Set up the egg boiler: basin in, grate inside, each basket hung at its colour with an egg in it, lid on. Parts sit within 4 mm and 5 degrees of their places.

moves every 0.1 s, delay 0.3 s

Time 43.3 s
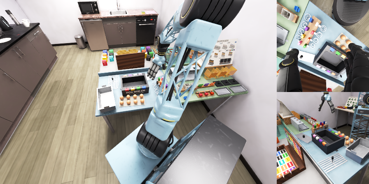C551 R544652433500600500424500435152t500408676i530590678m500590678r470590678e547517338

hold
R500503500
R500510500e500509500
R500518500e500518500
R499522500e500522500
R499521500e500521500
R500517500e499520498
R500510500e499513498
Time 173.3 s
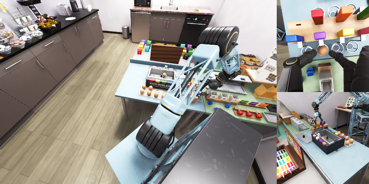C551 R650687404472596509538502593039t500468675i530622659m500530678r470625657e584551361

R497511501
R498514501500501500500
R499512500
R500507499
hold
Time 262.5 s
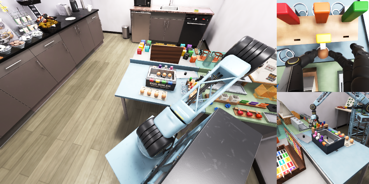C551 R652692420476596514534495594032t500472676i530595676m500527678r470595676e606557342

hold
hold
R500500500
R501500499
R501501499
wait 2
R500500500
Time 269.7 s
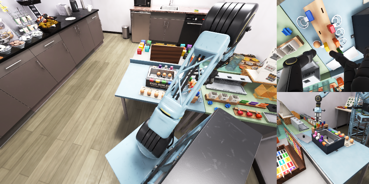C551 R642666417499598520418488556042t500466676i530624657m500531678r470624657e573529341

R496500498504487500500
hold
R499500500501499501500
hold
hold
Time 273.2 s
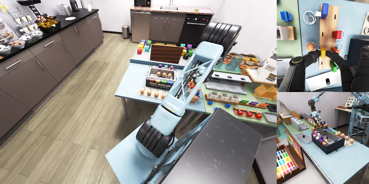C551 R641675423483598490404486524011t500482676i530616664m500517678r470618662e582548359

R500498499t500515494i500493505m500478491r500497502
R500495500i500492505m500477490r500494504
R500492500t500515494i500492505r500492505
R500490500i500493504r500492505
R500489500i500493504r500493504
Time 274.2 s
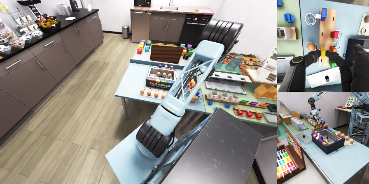C551 R641669423483598490404486524009t500483676i530599675m500516678r470601674e580545357

Ri500497501r500496502
hold
hold
R499499500
hold
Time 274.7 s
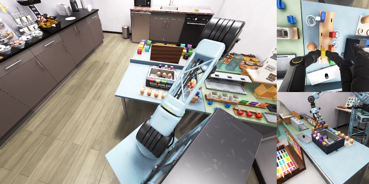C551 R641665422483598490404486524009t500483676i530595676m500516678r470595676e580544356

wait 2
R500491500500498500500
R500482500500496500500
R500471500500493499500
R498463500499490499500
R493452502500485500500
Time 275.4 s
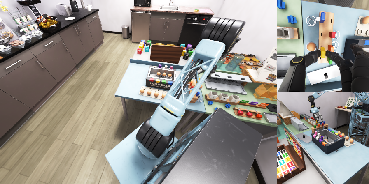C551 R641660422484598489403486520009t500483676i530594676m500516678r470594677e579543356

R484448503500480500500
R465456507500476500500
R446470512499473500500
R435485515499473499500
R433495515500474499500
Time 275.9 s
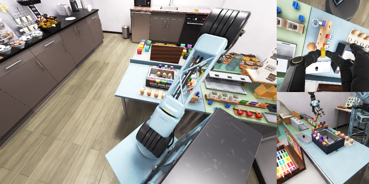C551 R630637425489598485402487485009t500483676i530594676m500516678r470594677e571533350

R432500514500475500500
R432500514500475501500
R432500515500475500500
R432499514500475500500
R431499514500476500500
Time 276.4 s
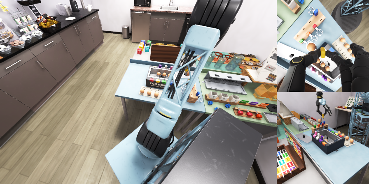C551 R594635432498598482421488440009t500483676i530594676m500516678r470594677e554524346

R432500514500475501500
R433504514500474501500
R438512513500474500500
R457529509500478500500
R479544504500484501500
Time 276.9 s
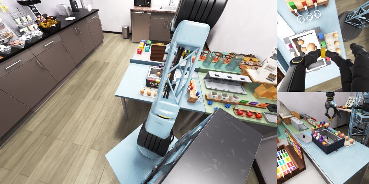C551 R558636440507598483457488410009t500483676i530594676m500516678r470594677e542520346

R494547501501492501500
R499539499501497501500
R499528498
R501519498
R500509498
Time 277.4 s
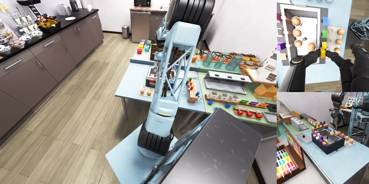C551 R549655441510598485477487404009t500483676i530594676m500516678r470594677e540525354

R500502499
hold
hold
hold
R501502499
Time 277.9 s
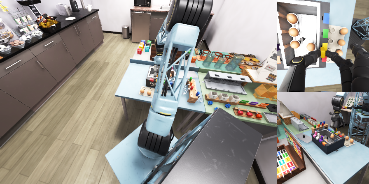C551 R549661441510598485477488403009t500483676i530594676m500516678r470594677e541526356

R502505499
R502506500
R501505500
R500503500
hold
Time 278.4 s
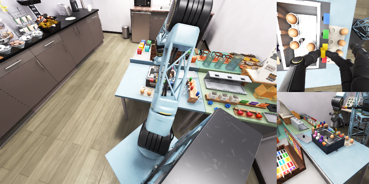C551 R550663441510598485477488404009t500483676i530594676m500516678r470594677e541527357

hold
R500500499
R500501499
R500503500
R500504500
R500505500
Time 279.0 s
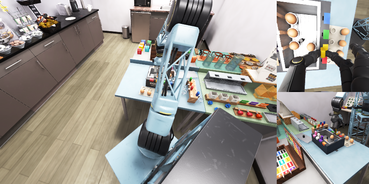C551 R550664441510598485477488403009t500483676i530594676m500516678r470594677e541527357

R500504499
R500504500
R500504500
R499504500
R499504500
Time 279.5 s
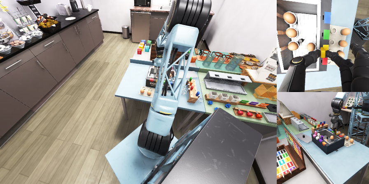C551 R550666441510598485477488404009t500483676i530594676m500516678r470594677e542528358

R500504500
R500504500
R500504500
R500503500
R500502500
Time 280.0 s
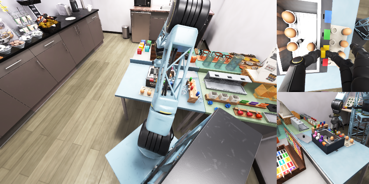C551 R550668441510598485477488404009t500483676i530594676m500516678r470594677e542529360

R500502500
hold
R500499500
hold
R500500500
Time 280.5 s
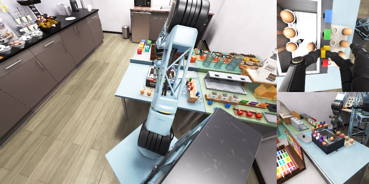C551 R550669441510598485477488404009t500483676i530594676m500516678r470594677e542530360

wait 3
Rt500511495m500483493
Rt500504498m500494498
Rt500499500m500501500
hold
Rt500499500
Rt500499500m500500499
Rt500497500m500502500
Rt500496500m500503500
Rm500503500
Ri500510495m500501500r500510495
Ri500519489r500517491
Ri500520489r500523486
Ri500519487r500519487
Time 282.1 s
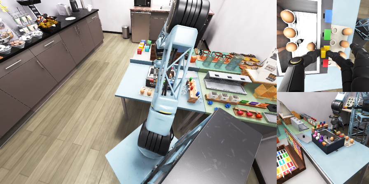C551 R550669441510598485477488404020t500478676i530596676m500521678r470596676e542530360

Ri500512491r500513490
Ri500509493r500508493
R500498500t500499500m500501500r500505496
R500490500t500495500i500503497m500505500
R498480498500501499500t500492500m500508500
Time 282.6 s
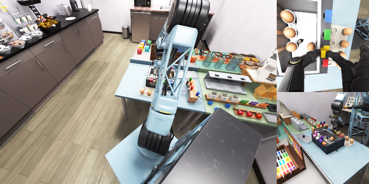C551 R550669441510598485477488404020t500477676i530620661m500521678r470621661e542530360

R491471489500503497500t500489500i500501499m500511500e498486481
R483469479500506494500t500490500i500505496m500509500e493481474
R475480468499511490500i500505496e488483477
R466495462498514487500e489489485
R466514461497515486500e493498499
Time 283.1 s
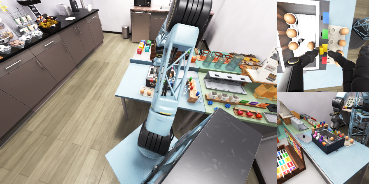C551 R546659436514598485472489405040t500468676i530622659m500531678r470624657e540524352

R468531462497514487500e499509515
R472543467497511490500e504517526
R478547474497507493500e509523531
R485540482498505495500e509522529
R490529488499504497500e508517522
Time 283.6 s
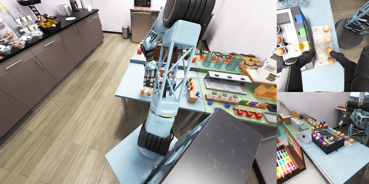C551 R530668416531592476448496415046t500464676i530624658m500533678r470624657e538524354

R494515493e507510512
R498505497
hold
R500500500
hold
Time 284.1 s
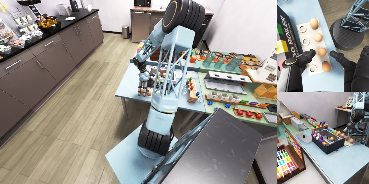C551 R525681410535590473443497418046t500464676i530624658m500533678r470624657e541532363

hold
hold
R501508500
R502517501
R502522501
R501521500e508516515
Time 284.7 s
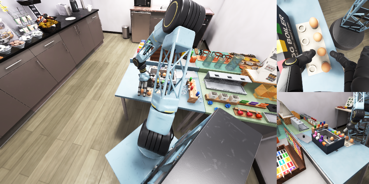C551 R525682410534590473443497418046t500464676i530624658m500533678r470624657e541532364

R501519500e509515513
R501516500500500500500
R499509500
hold
hold
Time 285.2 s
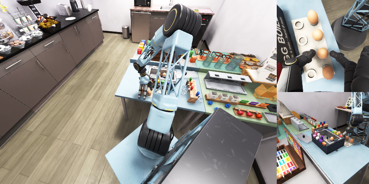C551 R526693410535590473443497418046t500464676i530624658m500533678r470624657e544539371

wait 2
Rt500505500i500501499m500496500
Rt500506500m500495500
Rm500495500
Rt500506500m500495500
Rt500506500m500495500
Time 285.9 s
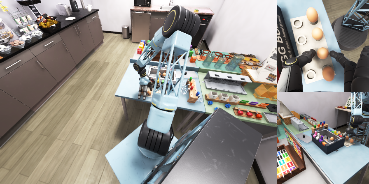C551 R526694410535590473443497418041t500467676i530623659m500531678r470624657e543540372

Rt500501500m500499500
Rt500503498i500501499m500495498
Rt500506498i500498502m500490497r500496503
Rt500508497i500493505m500487496r500491507
Ri500491507
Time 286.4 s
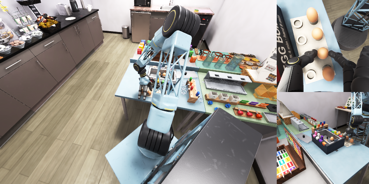C551 R526693410535590473443497418034t500470676i530623659m500528678r470624657e543540372

Rt500509498i500491507r500492506
Ri500496503r500492506
Ri500498501r500492505
Rr500492505
Rr500492505
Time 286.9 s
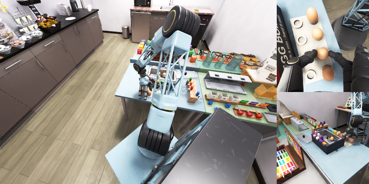C551 R526694410535590473443497418032t500472676i530610669m500527678r470613666e543540372

R500495500i500496502r500492505
R501486500i500494503r500492505
R507474500
R518464501i500494503r500496502
R531456502i500494503
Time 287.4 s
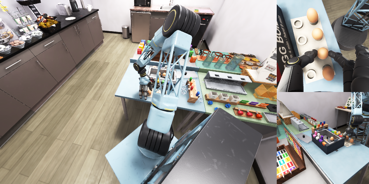C551 R526690410535590473443497418032t500472676i530604672m500527678r470600674e543538370

R540451503
R547453503i500495502r500498500e515479464
R555461504
R562474504i500497501r500498501
R566487505
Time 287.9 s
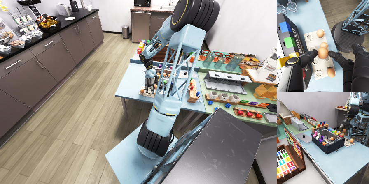C551 R543668412534590473443497418032t500472676i530597675m500527678r470597676e548526352

R568496505
R569501505
R567508505e528512501
R565518505e531517506
R557530504e530521512
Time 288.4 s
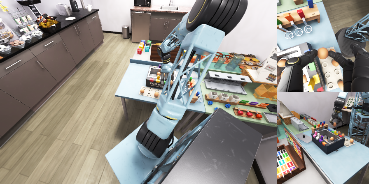C551 R578661414534590472443496418032t500472676i530595676m500527678r470595677e559525344

R545539503e527524516
R531539503
R517532502
R505520501
R499509500
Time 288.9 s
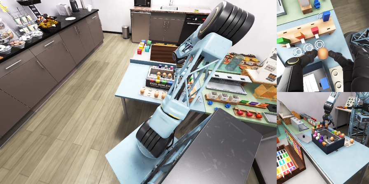C551 R606677416534590472443496418032t500472676i530594676m500527678r470595677e574536350

R499502500
hold
hold
hold
R506503496499500499500
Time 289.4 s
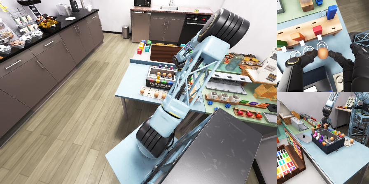C551 R607682416534590473443497418032t500472676i530594676m500527678r470595677e576539353

R513508493499500498500
R514515493499500498500
R510519494499500499500
R505519497
R502516499
R500509500
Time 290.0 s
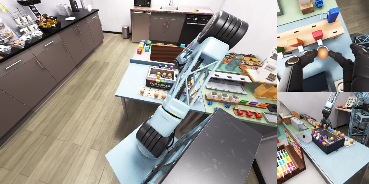C551 R612688414536589471443497418032t500472676i530594676m500527678r470595677e578542355

R499503500
hold
hold
hold
hold
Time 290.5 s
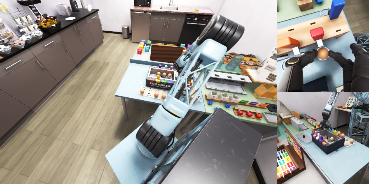C551 R613692413536589471443497418032t500472676i530594676m500527678r470595677e579544357

hold
R500500500
R500501500
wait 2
R500500500
R500501500
hold
R499501500
hold
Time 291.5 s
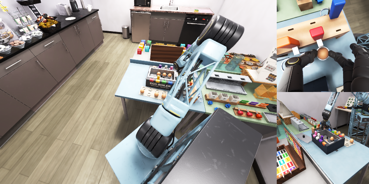C551 R613693413536589471443497418032t500472676i530594676m500527678r470595677e579544358

R500501500
hold
R500501500
hold
R500501500
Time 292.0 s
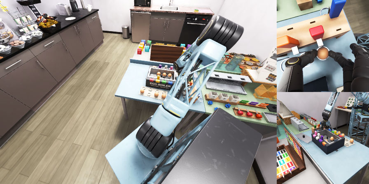C551 R613693413536589471443497418032t500472676i530594676m500527678r470595677e579545358

R500502500
hold
R500500500
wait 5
R500500500500501500500
R500500500500502500500
R500501500500503500500
R500501500500503500500
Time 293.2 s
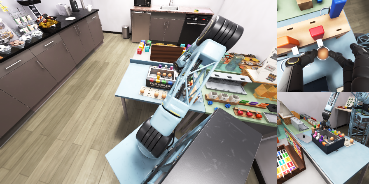C551 R613693414536589471442497418032t500472676i530594676m500527678r470595677e579545358

R500500500499502500500
hold
hold
hold
hold
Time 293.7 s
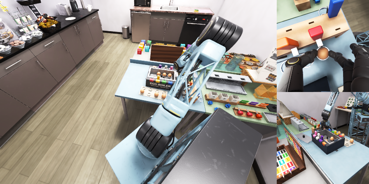C551 R613693414535588469439496421032t500472676i530594676m500527678r470595677e579546359

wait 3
Rt500504499m500494499
Rt500499500m500499500
Rm500501500
Rt500499500
Rt500499500m500501500
Rt500498500
Rt500496500m500503500
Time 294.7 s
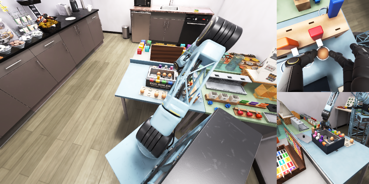C551 R613693414535588469439496421035t500471676i530594676m500529678r470595677e579546359

Rt500495500m500504500
Rm500502500
Ri500506497r500505497
R500495500t500499500i500514493r500515492
R499488500t500501500i500517491r500517491
